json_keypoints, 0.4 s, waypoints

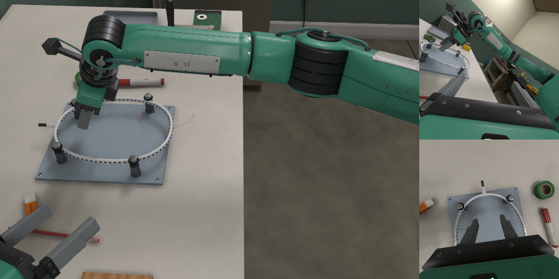R 844 26 866, 38 13 -92, 60 -79 13, 50. L 585 242 965, 11 -99 -7, -89 -13 44, 110. Camera 218 363 1467, 45 -53 -72, -76 -65 0
{"right": {"points": [798.9, 9.9, 976.5, 822.9, 53.2, 861.8, 865.1, -1.9, 871.2]}, "left": {"points": [572.7, 361.1, 973.3, 527.6, 233.9, 993.5, 643.4, 250.2, 936.8]}}

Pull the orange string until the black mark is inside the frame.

{"right": {"points": [767.2, -1.2, 1031.1, 790.6, 41.9, 916.1, 832.9, -13.1, 925.4]}, "left": {"points": [572.7, 361.0, 973.5, 527.6, 233.8, 993.4, 643.5, 250.2, 936.8]}}
